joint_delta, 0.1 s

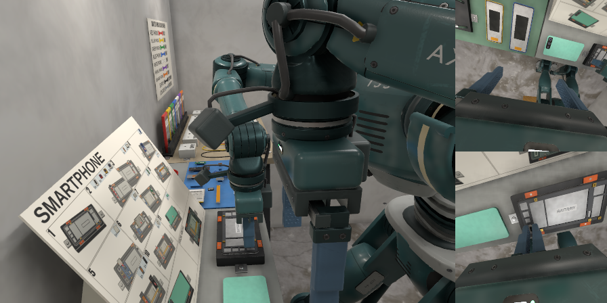R joints 98 7 -105 106 -86 75 -82, 339 41 866, 0 -1 -100, 0 -100 1, 7. L joints 140 79 -112 129 114 -105 52, 301 315 1051, 0 0 -100, 0 -100 0, 110. Torso joints 343. Base. Camera 368 562 1248, 1 -94 -35, -100 1 -5

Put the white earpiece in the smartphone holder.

R493496496501489490507498
